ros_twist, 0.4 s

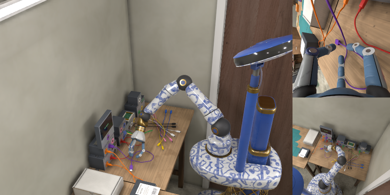R 566 133 893, 15 73 -66, -14 -65 -75, 33, tips 0 -24 146, 21 12 146, -21 12 146. Base. Camera 140 1453 2189, 20 -82 -54, -98 -21 -4

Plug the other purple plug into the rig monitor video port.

twist: {linear: {x: 0.015, y: 0.030, z: 0.005}, angular: {x: 0.00, y: 0.00, z: 0.05}}
gripper: {position: 0.033}
thumb: {thumb_x: 0.000, thumb_y: 0.000, thumb_z: 0.000}
index: {index_x: 0.000, index_y: 0.000, index_z: 0.000}
middle: {middle_x: 0.000, middle_y: 0.000, middle_z: 0.000}
cmd_vel: {linear: {x: 0.000, y: 0.000}, angular: {z: 0.000}}
